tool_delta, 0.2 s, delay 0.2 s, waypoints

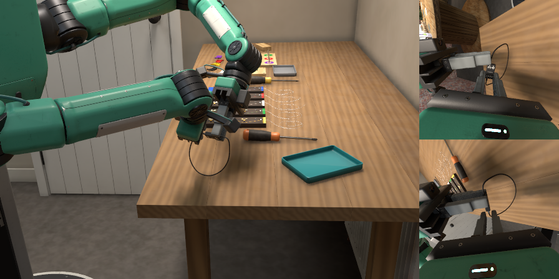R -39 426 988, 5 69 72, -33 69 -64, 13. L 5 433 984, -33 71 -62, 32 71 63, 17. Camera 541, -2 41 91, 100 4 0

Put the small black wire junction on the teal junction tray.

R497495496500500499500 L500500500500500500483
